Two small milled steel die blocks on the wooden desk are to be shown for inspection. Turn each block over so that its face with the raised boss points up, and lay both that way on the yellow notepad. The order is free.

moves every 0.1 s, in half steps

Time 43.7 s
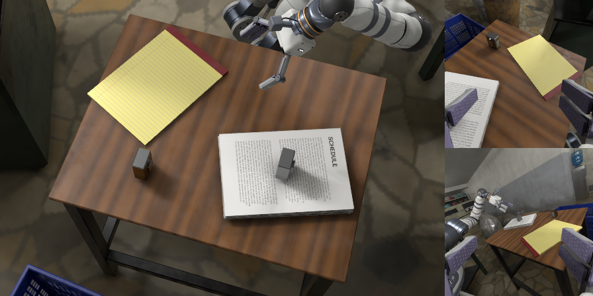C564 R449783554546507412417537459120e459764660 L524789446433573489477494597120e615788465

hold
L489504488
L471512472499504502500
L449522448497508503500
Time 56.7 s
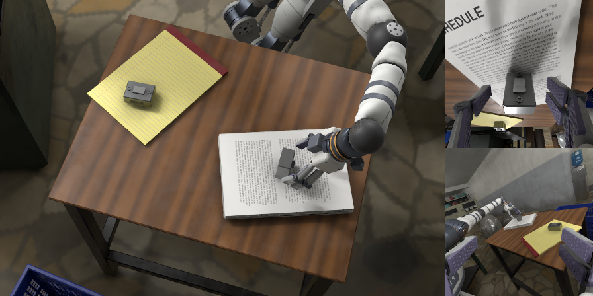C564 R449783554546507412417537459120e459765660 L549823399453587514472500404087e597782454

L490516502
hold
hold
L500500500
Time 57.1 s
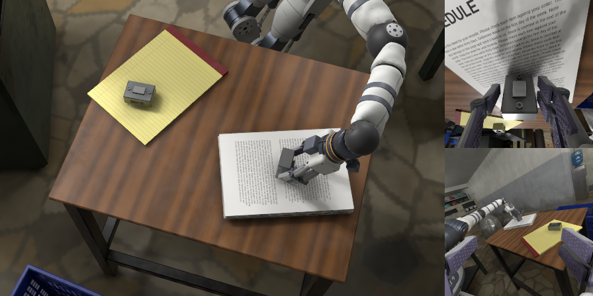C564 R449783554546507412417537459120e459765660 L548825399453587514472500404060e598782454

L499500502499500502460
L499500502499500502460
L500500500500500500460
hold
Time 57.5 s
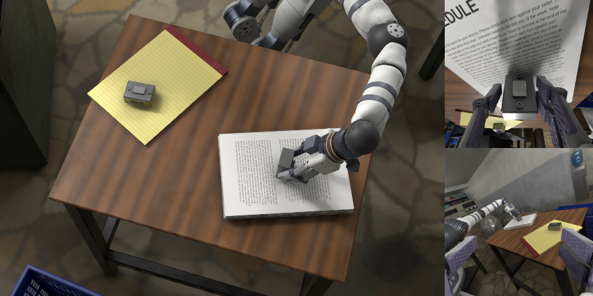C564 R449783554546507412417537459120e459765660 L548825399452587514472500404049e598783455

L500500500500500500460
L502500501500500500490
L500500500500500500490
L500500500500500500490
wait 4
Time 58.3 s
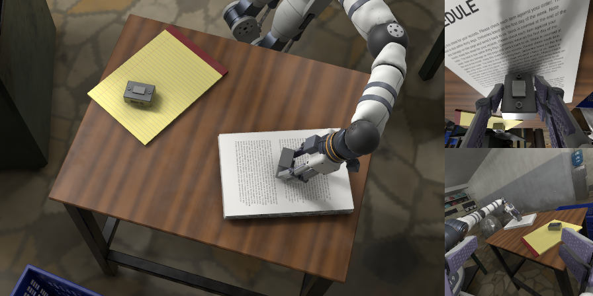C564 R449783554546507412417537459120e459765660 L548825399452587514472500404050e598783455

L497488503
L492474509
L475458524500502503500
L460452540498506506500e516504505
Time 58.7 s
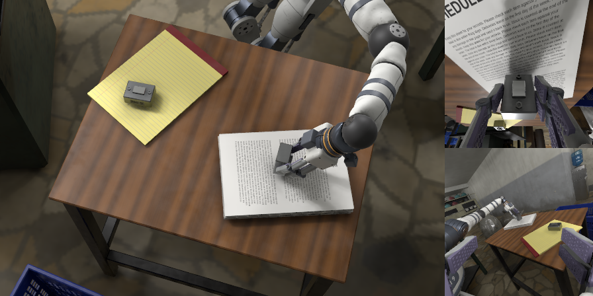C564 R449783554546507412417537459120e459765660 L545820402452587514471499404050e599783455

Re501496498 L441452560496512512500e524506512
L428462576492520516500e530512514
L421474585490524522500e529516516
L419484584487528526500
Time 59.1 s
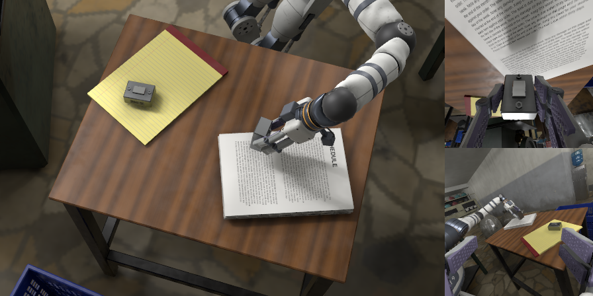C564 R449783554546507412417537459120e459765660 L531815416446583514461489409050e604785457

L425488576486530527500
L437494565484530526500
L450496552482528529500
L463496539477532528500
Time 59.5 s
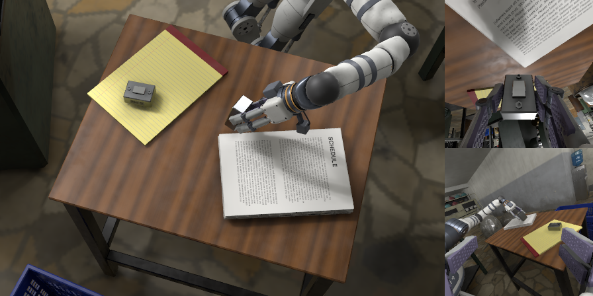C564 R449783554546507412417537459120e459764660 L520815427436575515448472420050e607788460

L478496524459552526500
L492494509437572524500
L499496502420586523500e504496501
L501496498417590523500
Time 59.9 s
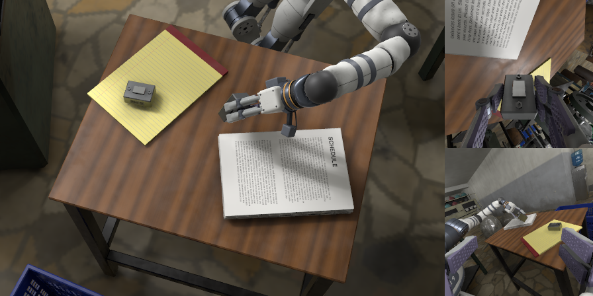C564 R449783554546507412417538460120e459765660 L518815429433572516427439470050e608790461

L500496500417590523500
L500492500417588523500
L502496501417588523500
L502496501417588523500
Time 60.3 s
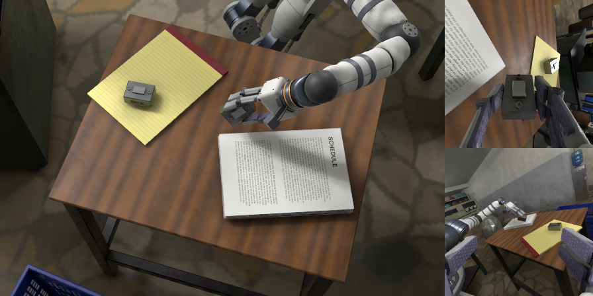C564 R449783554546507412417537459120e459765661 L518815429433572516441434547050e608790461

L500496500418588521500e500496500
L499496502420586523500
L490498512437566524500
L477500525460542524500
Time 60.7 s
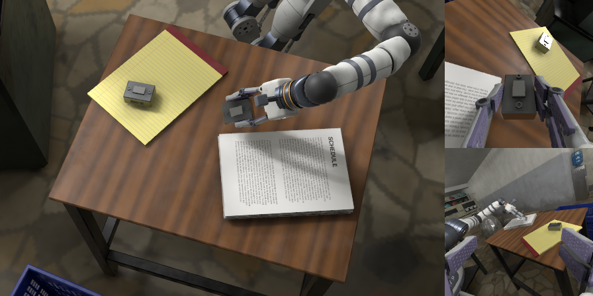C564 R449783554546507412417537459120e459764660 L517815430430570517484463591050e609790461

L463500539473526524500
L452502549475522524500
L440506565475522524500
L429510574477520525500
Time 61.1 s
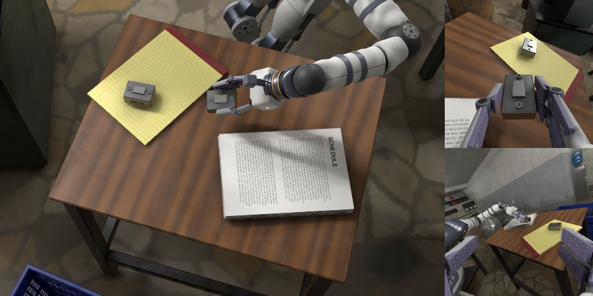C564 R449783554546507412417537459120e459764660 L507817440423561516503478597050e610793462

L423514582478518524500
L422520583478516521500
L424526580479514519500
L429530578482512516500
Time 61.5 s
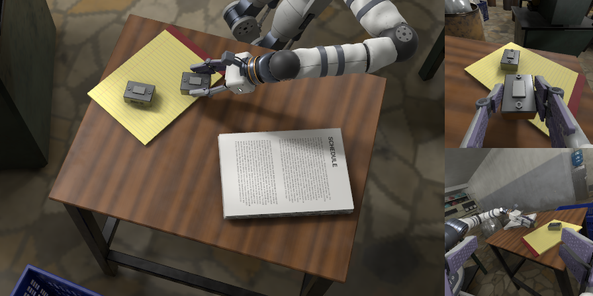C564 R449783554546507412417537460120e459764660 L491822455416553516514494599050e607791460

L443530564487510513500
L462526547492506507500
L483516525
hold
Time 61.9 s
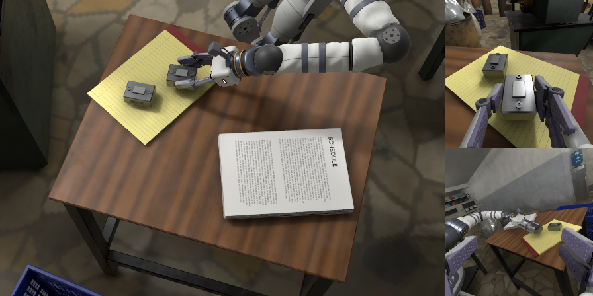C564 R449783554546507412417537460120e459764660 L485827463415550516518500598050e600786456

hold
hold
L500496500500500503500
hold
hold
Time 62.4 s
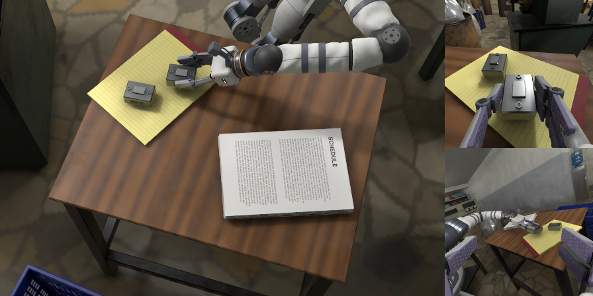C564 R449783554546507412417537459120e459764660 L485827463415550516518499598050e600786456

hold
L502506501497502500500
L502516501
L502522501
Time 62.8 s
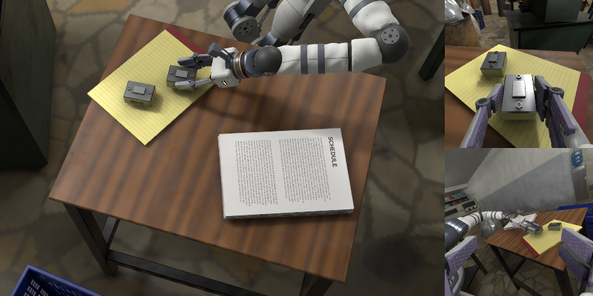C564 R449783554546507412417537459120e459764660 L485829463415550516519500598050e600785455

L502518501
L502510501
L502508501500500500528
hold
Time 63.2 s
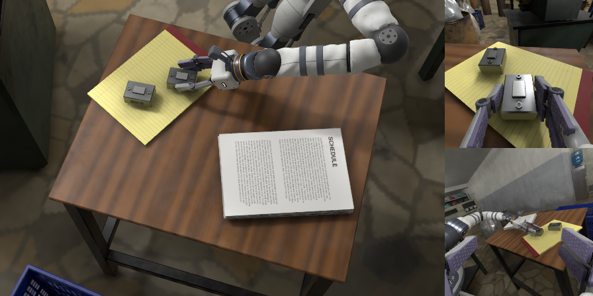C564 R449783554546507412417537459120e459764660 L485831463415550516519500598050e599785455

hold
hold
hold
hold
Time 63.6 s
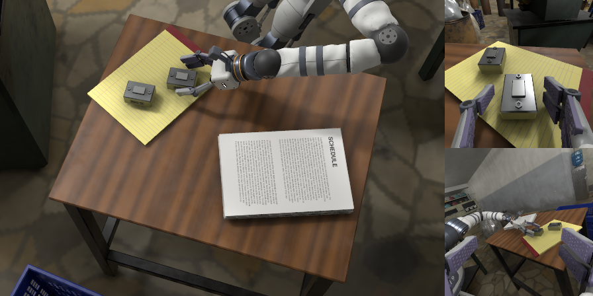C564 R449783554546507412417537459120e459764660 L485832463415550516519500598078e599785455

hold
hold
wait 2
L510484498
L521464496
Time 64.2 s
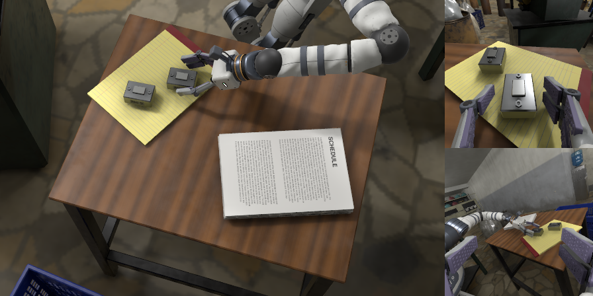C564 R449783554546507412417537459120e459764660 L486830463415550516519500598078e600786455

L531438494
L535422495
L533410494
L529410496
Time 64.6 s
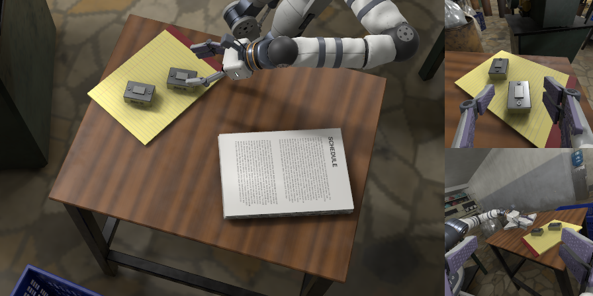C564 R449783554546507412417537459120e459764660 L492816462415550516519501598078e608791460

L521422496
L513442500
L506466499
hold
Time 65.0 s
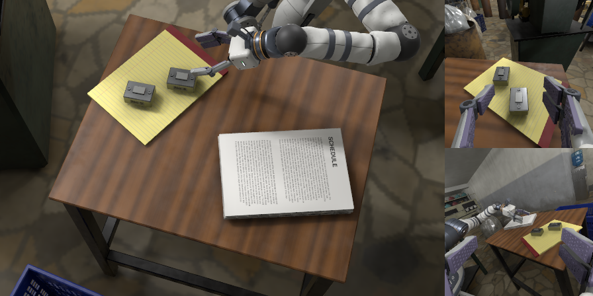C564 R449783554546507412417537459120e459764660 L495806461415550516519501598078e609792462

hold
hold
hold
hold
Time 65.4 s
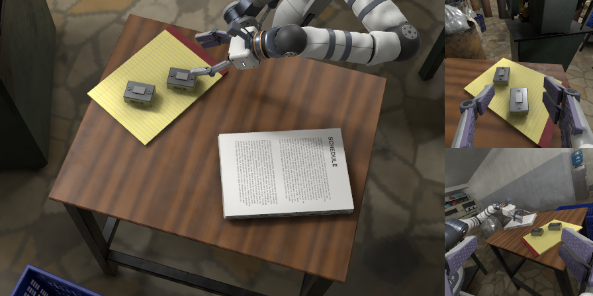C564 R449783554546507412417537459120e459764660 L495806461415550516519501598078e609792461

hold
hold
hold
hold
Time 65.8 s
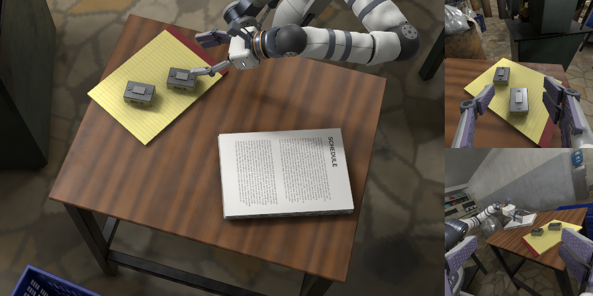C564 R449783554546507412417537459120e459764660 L495806461415550516519501598078e609792461

done
